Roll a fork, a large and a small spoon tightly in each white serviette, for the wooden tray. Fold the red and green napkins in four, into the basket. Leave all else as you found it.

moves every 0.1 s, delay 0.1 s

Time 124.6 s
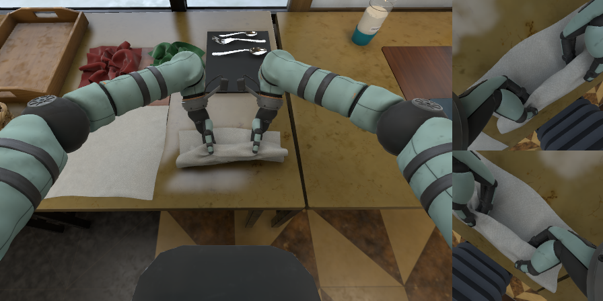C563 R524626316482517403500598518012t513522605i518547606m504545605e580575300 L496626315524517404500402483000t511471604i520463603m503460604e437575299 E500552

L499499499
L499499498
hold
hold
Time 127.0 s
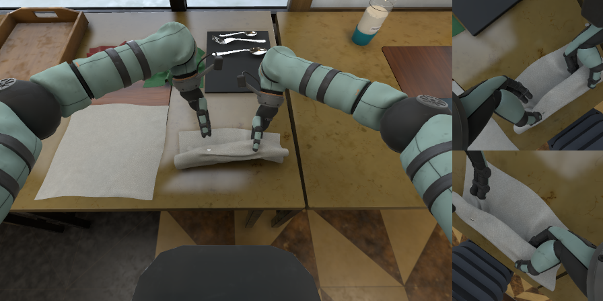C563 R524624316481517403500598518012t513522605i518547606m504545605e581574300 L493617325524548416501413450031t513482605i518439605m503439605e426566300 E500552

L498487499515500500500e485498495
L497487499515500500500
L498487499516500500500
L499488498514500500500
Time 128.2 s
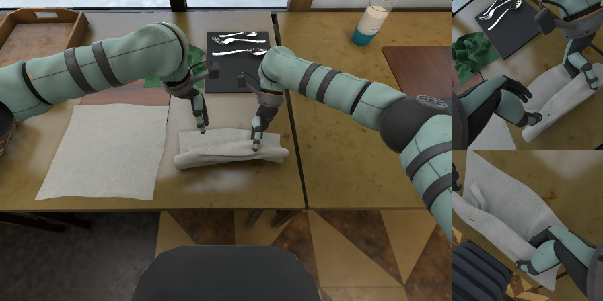C563 R524624316481517403500598518012t513522605i518547606m504545605e581574300 L492610324523582448502446416040t513487605i518434605m503434605e413563295 E500552

L501495489515500500500
L501496489515500501500
L501496489515500501500
L501495488515500501500
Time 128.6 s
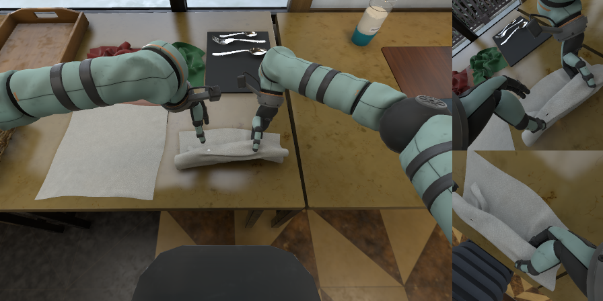C562 R524624316481517403500598518012t513522605i518547606m504545605e581574300 L492609321522592468502467406059t513496605i518425605m503425605e410563294 E500552

L501495488515501501500e498508497
L502496488515501500500
L502496489515500500500
L502496489515500501500
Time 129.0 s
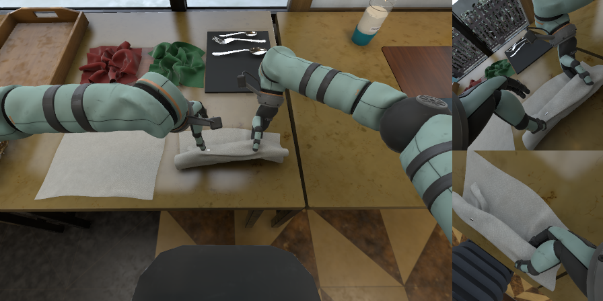C563 R524623316481517403500598518012t513522605i518547606m504545605e581573300 L493607316521597490502490401060t513497605i518424605m503424605e409566292 E500552

L503499488513500501500
L504502487512500501500
L504503487511500501500
L505503488511500501500
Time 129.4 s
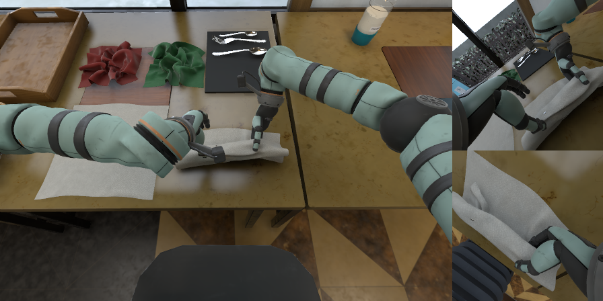C563 R524623316481517403500598518012t513522605i518547606m504545605e581574300 L494608312520598510502510401060t513497605i518424605m503424605e412572292 E500552

L505503488511500502500
L505504487511500502500
L505504487512500501500e510525491
L504503488511499501500e509528487
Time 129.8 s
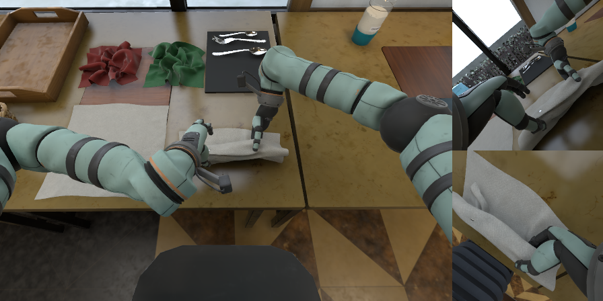C563 R524624316481517403500598518012t513522605i518547606m504545605e581574300 L496610308518595526501527404060t513497605i518424605m503424605e417581290 E500552

L502501492506499501500e505517491
L501499497502500500500e501504498
hold
hold
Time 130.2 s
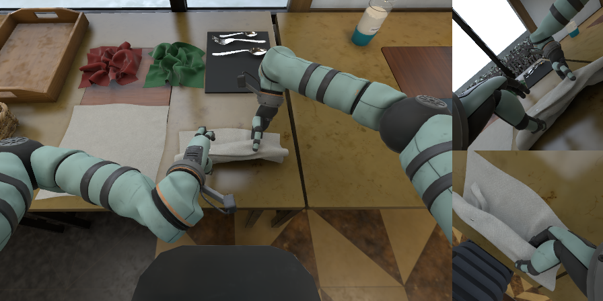C562 R524624316481517403500598518012t513522605i518547606m504545605e581574301 L497610306517593534502534406060t513497605i518424605m503424605e418586287 E500552

hold
hold
hold
L501498499
hold
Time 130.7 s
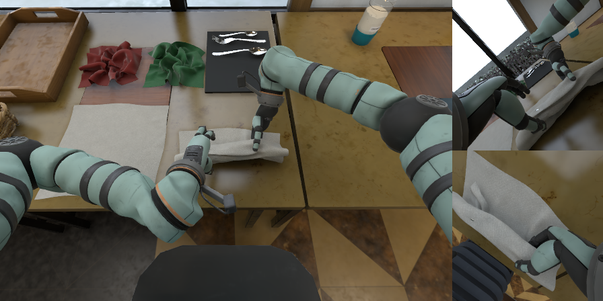C563 R524623316481517403500598518012t513522605i518547606m504545605e581574301 L497610306517593534502534406060t513497605i518424605m503424605e418586287 E500552

hold
hold
L503502501499500501500t500505500i500495500m500495500
L507506503498499503500t500507500i500493500m500493500
L508508504498499503500
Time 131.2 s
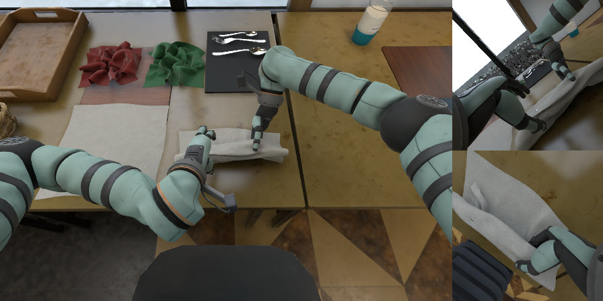C563 R524623316481517403500598518012t513522605i518547606m504545605e581574301 L498611307516593533502533406065t513499605i518422605m503422605e421587288 E500552

L508508504498499503500
L508507504498499503500
L507507504498499502500
R500499499 L506508503
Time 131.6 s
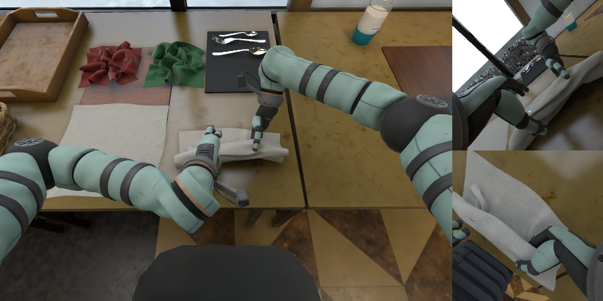C563 R524623316481517403500598518012t513522605i518547606m504545605e581574300 L501616309511595530502530405074t513504605i518418605m503418605e425589288 E500552

R500500499 L504509502500500501500e503495504
R500501498 L503509502e502494504
R500501498 L502509502e501496503
R500501499 L502509502e501498503
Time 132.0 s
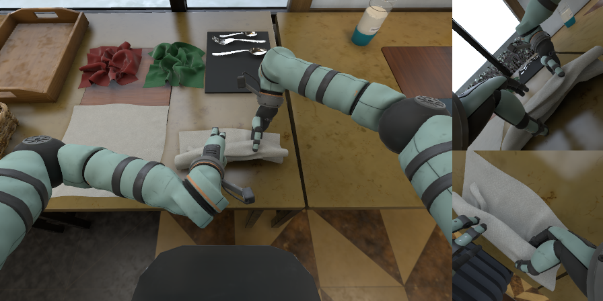C562 R524625316482517403500598518012t513522605i518547606m504545605e580574300 L503621311509595530502530404074t513504605i518418605m503418605e426588289 E500552

L503508501e502498503
R500500499 L503508502
L502508502
R500500498 L501507501
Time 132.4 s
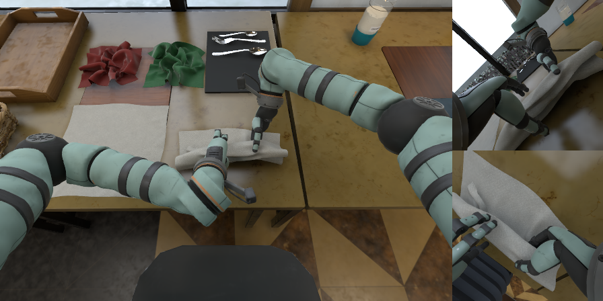C563 R524625316482517403500598518012t513522605i518547606m504545605e580575300 L504625312510595530502530404074t513504605i518418605m503418605e427588290 E500552

R500499499 L501505500
L500504500
L499504501
L500504501
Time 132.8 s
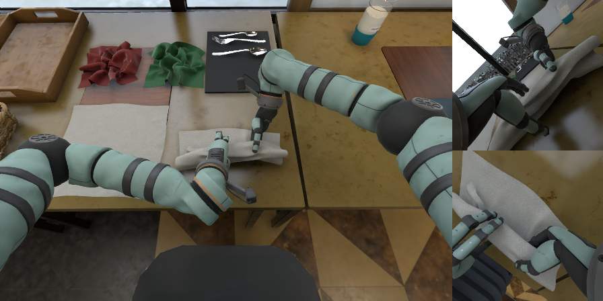C563 R524626316481517403500598518012t513522605i518547606m504545605e580575300 L504628313510595530502530404074t513504605i518418605m503418605e427588290 E500552

L500504500
hold
hold
hold
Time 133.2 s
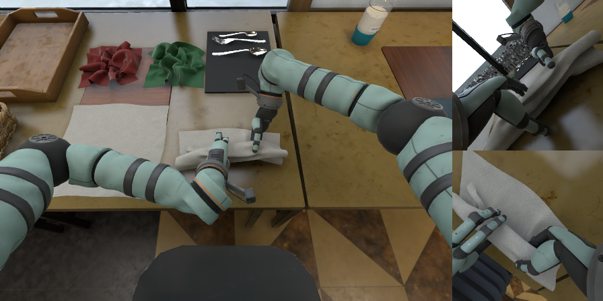C562 R524626316481517403500598518012t513522605i518547606m504545605e580575300 L504629313510595529502529404074t513504605i518418605m503418605e427588290 E500552

Lt500495500i500506500m501505500
L500500500
Li500505500m500505500
Lt500495500i500505500m500505500
Lt500495500i500506500m500505500
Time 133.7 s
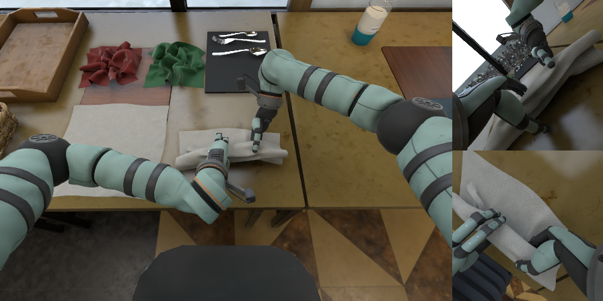C562 R524626316481517403500598518012t513522605i518547606m504545605e580575300 L504630313510595529502529404063t513500604i518424605m503423605e427588290 E500552

L500499499t500495500m500505500
Lt500495500i500505500m500505500
Lt500495500i500505500m500505500
Lt500495500i500505500m500505500
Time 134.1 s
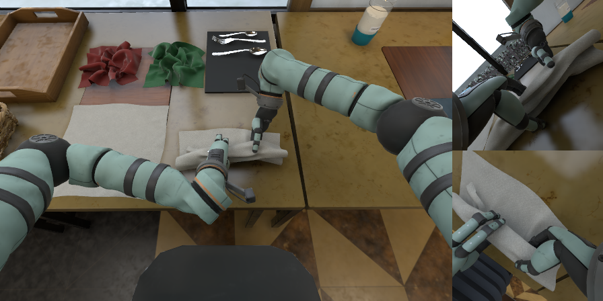C563 R524626316481517403500598518012t513522605i518547606m504545605e580575300 L504630313510595529502529404051t513494604i518431605m504430605e427588290 E500552

Lt500495500i500505500m500505500
Lt500495500i500505500m500505500
Lt500495500i500505500m500505500
Lt500496500i500505500m500505500
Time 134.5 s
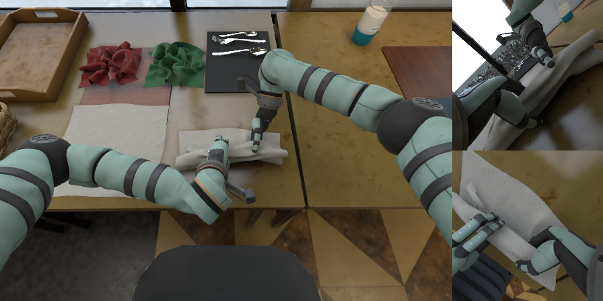C563 R524626316481517403500598518012t513522605i518547606m504545605e580575300 L504630313510595530502529404039t513488604i518437605m504436605e427588290 E500552

Lt500496500i500505500m500505500
Lt500496500i500505500m500505500
Lt500496500i500505500m500505500
Lt500496500i500505500m500505500
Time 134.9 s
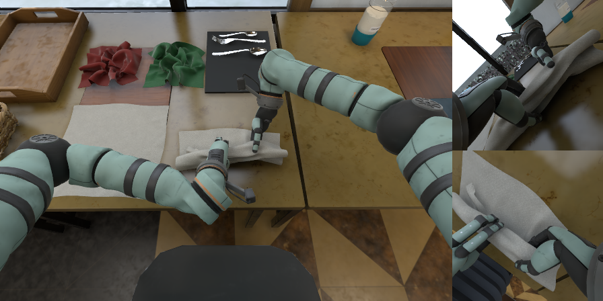C563 R524626316481517403500598518012t513522605i518547606m504545605e580575300 L504630313510595530502530404029t513484604i518443605m504442605e427588290 E500552

Lt500496500i500505500m500505500
Lt500495500i500505500m500505500
Lt500495500i500505500m500505500
Lt499495500i500506500m500505500
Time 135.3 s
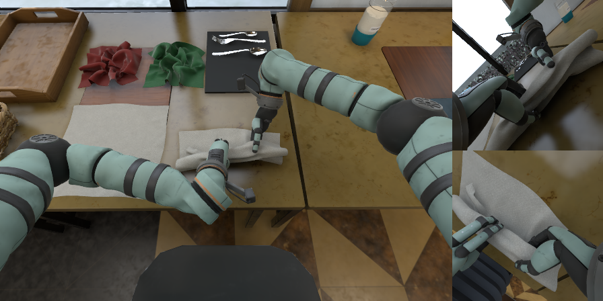C563 R524626316482517403500598518012t513522605i518547606m504545605e580575300 L504630313510595530502529404019t513479605i518448606m504448605e427588290 E500552

Lt499495500i500506500m500505500
Lt500495500i500507500m500505500
Lt500495500i500507499m500505500
Lt500495500i500508499m500505500
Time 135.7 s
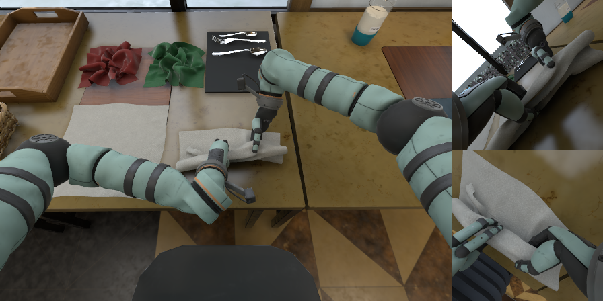C563 R524626316482517403500598518012t513522605i518547606m504545605e580575300 L504630313510595530502529404008t513474605i518453606m504454605e427588290 E500552

Lt500494500i500508498m500505500
Lt500494500m500505500
Lt500496499i499502499m500505499
Lt500493498i499505498m500501499
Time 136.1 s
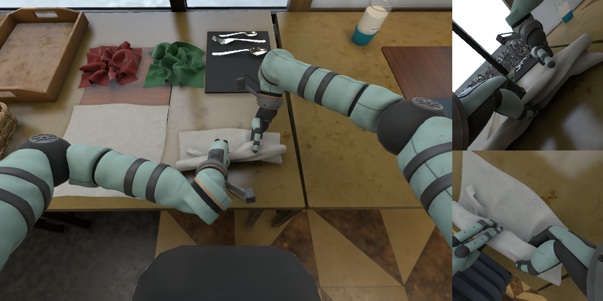C563 R524626316482517403500598518012t513522605i518547606m504546605e580575300 L504630313510595529502529404001t513471606i518457606m504459605e427588290 E500552

Lt501488496i499508497m500502498
Lt501486495i499510496m500503498
Lt500491497i499507498m500502499
Lt500490497m500503499
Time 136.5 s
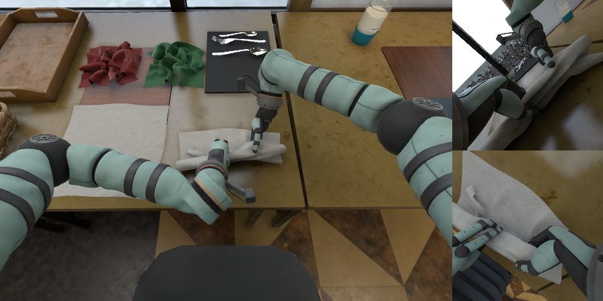C563 R524626316482517403500598518012t513522604i518547606m504546605e580575300 L504630313510595529502529404000t513469605i518458606m503459605e427588290 E500552

Lt501489497i498508497
L500499499
hold
Lt501488496i500509496
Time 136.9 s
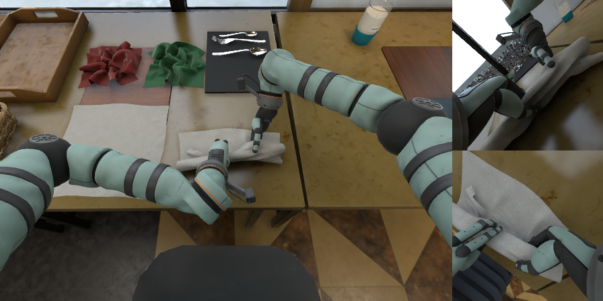C563 R524626316482517403500598518012t513522604i518547606m504546605e580575300 L505630313510595529502529404000t512469605i517457606m503459605e427588290 E500552

hold
hold
L500499499t501488496m501504498
hold
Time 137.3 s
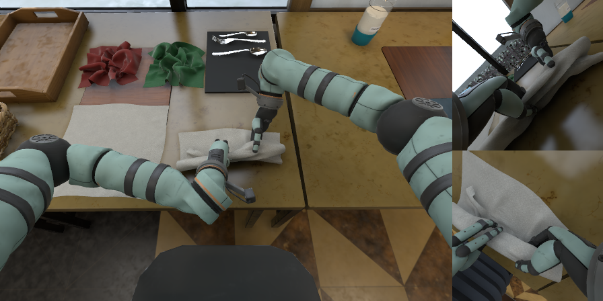C563 R524626316482517403500598518012t513522604i518547606m504546605e580575300 L505630313510595529502529404000t513469605i519458605m503459606e427588290 E500552

L500499499t501487496i498510497
hold
hold
L500499499t501487495
hold
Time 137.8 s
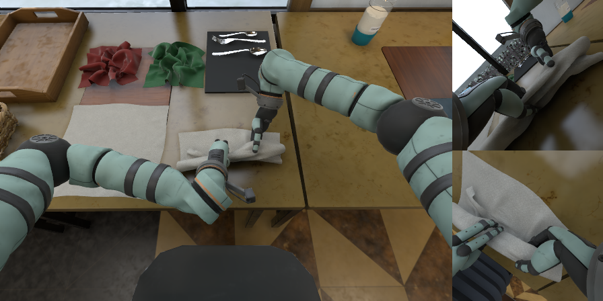C563 R524626316482517403500598518012t513522604i518547606m504546605e580575300 L505630313510595529502529404000t513468605i519457606m504459606e427588290 E500552

hold
Li498510496
hold
hold
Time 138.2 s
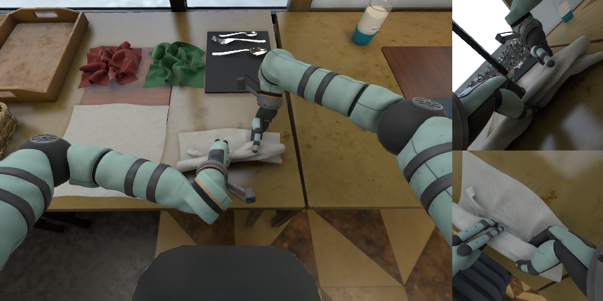C563 R524626316482517403500598518012t513522604i518547606m504546605e580575300 L505630313510595529502529404000t513468605i519458606m504459606e427588290 E500552

L500498500
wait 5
L500498499
hold
hold
L500498499
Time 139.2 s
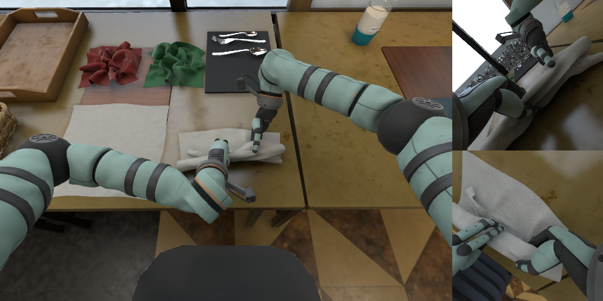C563 R524626316482517403500598518012t513522604i518547606m504546605e580575300 L505630314510595529502529404000t513469605i519458606m504459606e427588290 E500552

hold
hold
L500498499
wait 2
R500498499501500500500t501512497i500492497m500497498
R500497499t500504499i500502499m500505500
R500496500502500500500t500496500i500513500m500514500
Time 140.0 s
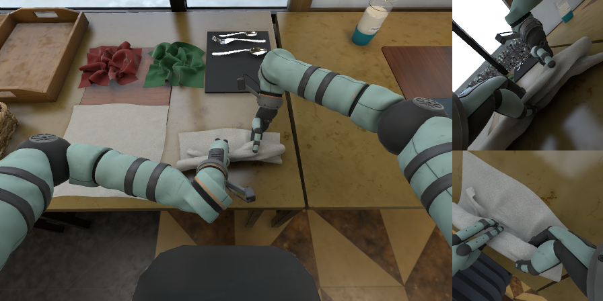C563 R524625316482518403500598518012t513523604i518548606m504548605e581575300 L505630314510595529502529404000t513469605i519458606m504459606e427588290 E500552

R500496500t500492500i500516500m500514500
R500496499502500500500i500515499m500513500
R500496500i500511499m500507500
R500497502503500500500
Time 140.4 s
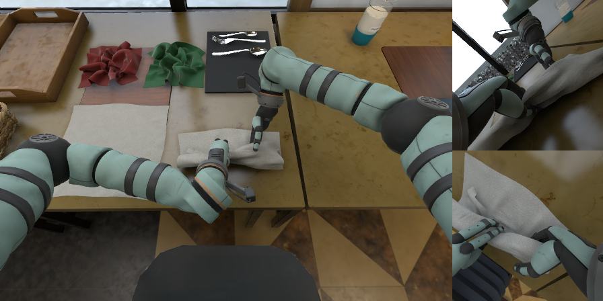C562 R524624317482521404500598521036t513516604i518565605m504563605e582574300 L505630314510595530502530404000t513469605i519458605m504459606e427588290 E500552

R501497504504500500500i499500500m500502500
R501496504504500500500i500497500
R501496504505500500500
R502495507506500500500i500498500m500499500e500501500
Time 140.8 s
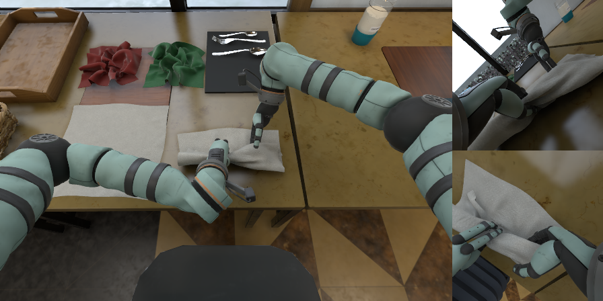C563 R524624319482527405500596527038t513515604i518565605m504565605e583573300 L505630314510595530502530404000t513469605i519458605m504459606e427588290 E500552

R503494510506500500500 Lt501490497i498507497m500503498
R503494511506500500500i500498500 Lt500493498i498505498m500502499
R503493511506500500500i500499500
R503493511506500500500
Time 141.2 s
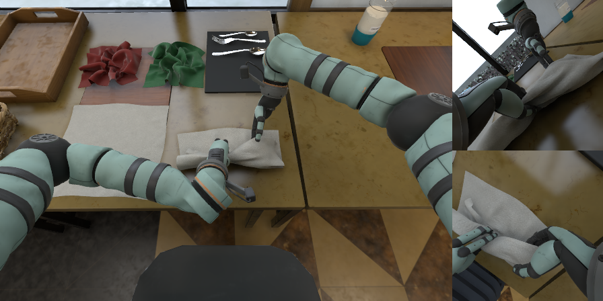C563 R526622324482535408500593536036t513515604i518563605m504564605e583572301 L505630314510595530502530404000t512469605i518458606m504459606e427588290 E500552

R502492510507500500500
R503490506509501500500
R504488502511501501500
R504487501512501501500
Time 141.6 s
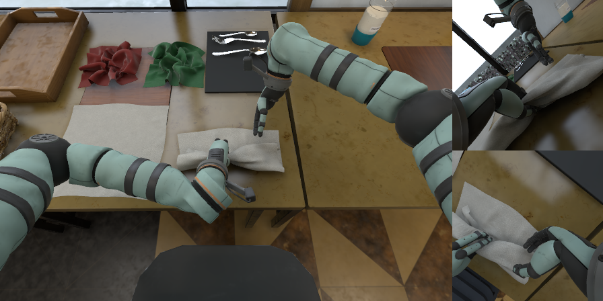C563 R527619328481547414500588548036t513515604i518563605m504564605e588570300 L505630314510595530502529404000t512469605i518458606m504458606e427588290 E500552

R504487501512501501500
R503487501511501501500 L499498499
R503487501511501501500
R504487501512501501500
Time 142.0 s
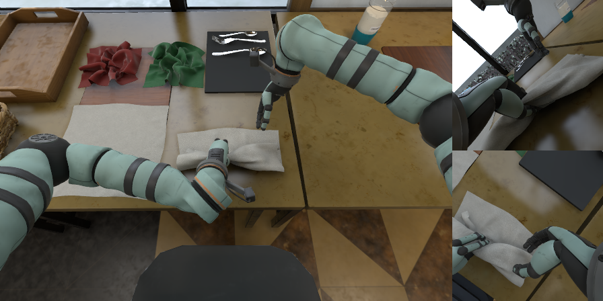C563 R528614329478562424499577563036t513515604i518563605m504564605e595568298 L504630314510595530502530404000t512469605i518458606m504458606e427588290 E500552

R504488500511501500500
R502491500506500500500
R500496499502500500500
hold
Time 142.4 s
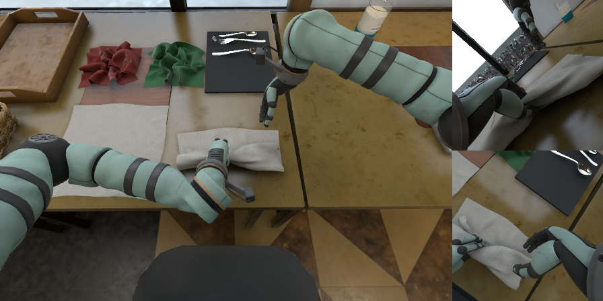C562 R529611330478569431499570571036t513515604i518563605m504564605e599566297 L504630314510595530502530404000t512469605i518458606m504458606e427588290 E500552

hold
R502498495506500501500t500497500i500503500m500503500
R503497491513501502500t500491500i500509500m500509500e516509488
R504496489516501502500t500486500i500514500m500514500e518510485
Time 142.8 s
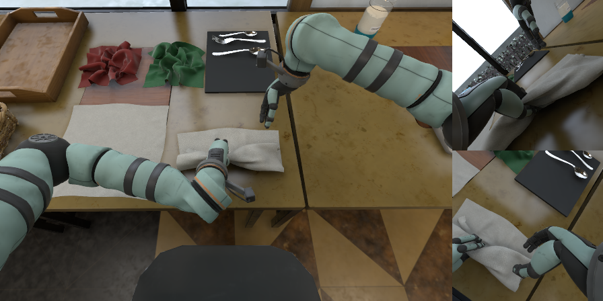C563 R530611328476575439499563578042t513512604i518567605m504567605e603568294 L504630314510595529502529404000t512469605i518458606m504458606e427588290 E500552

R504496489516501501500t500488500i500512500
R503496489516501501500
R503497489516501502500
R503497490515500502500m500501500
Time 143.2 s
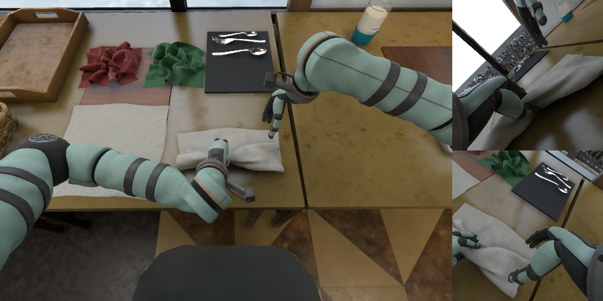C562 R532610325473588460499542591065t513500604i518578605m504578605e610571287 L504630314510595530502529404000t512469605i518458606m504458606e427588290 E500552

R503497489515500502500
R503497489516501502500
R503498489515501502500
R502499490514501501500
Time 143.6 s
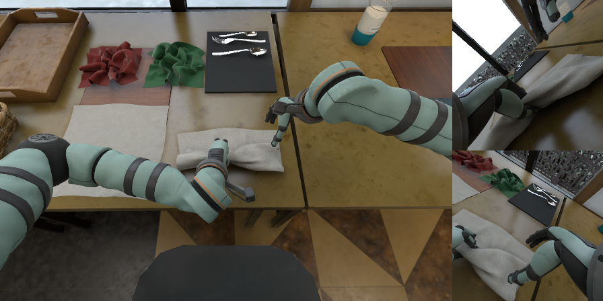C562 R533610321470594481499519598066t513500604i518578605m504578605e616574280 L504630314510595530502530404000t512469605i518458606m504458606e427588290 E500552

R500501490513500500500
R499502490512500500500
R499502490512500500500
R500502490513500500500
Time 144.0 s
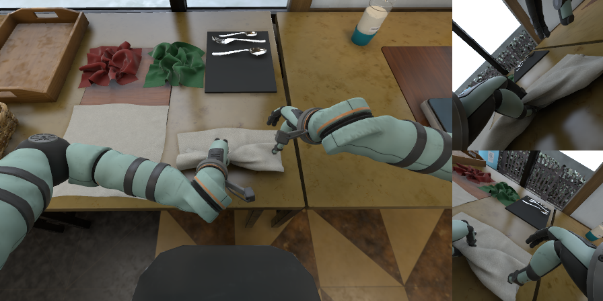C562 R533611318469595500499500600066t513500604i518578605m504578605e618580274 L504630314510595530502529404000t512469605i518458606m504458606e427588290 E500552

R500502490513500500500
R499502491512500500500
R499501491511500500500
R499500494507500500500
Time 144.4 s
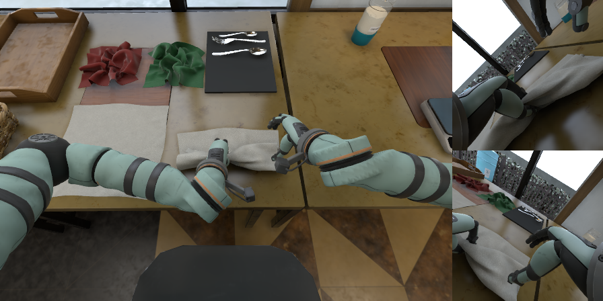C562 R534612315469594518499481598066t513500604i518578605m504578605e620586267 L504630314510595530502529404000t512469605i518458606m504458606e427588290 E500552

R499500498503500500500
hold
hold
R500498499 Lt501494498
Lt501501499i500498500m499495500
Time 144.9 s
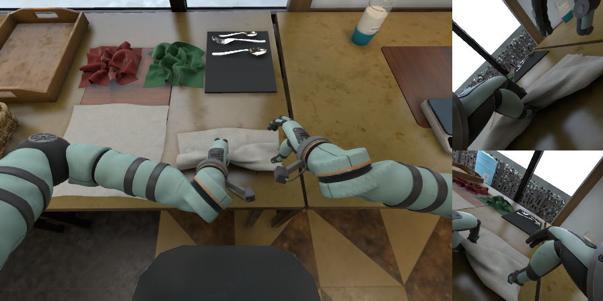C562 R533613315469593520499479598066t513500604i518578605m504578605e620587266 L504630314510595530502530404000t512469605i518458606m504458606e427588290 E500552

Lt500514501i500482502m499485501
Lt500522500i500474501m500475501
Lt500521500i500479500m500475500
Li500486498m500484499
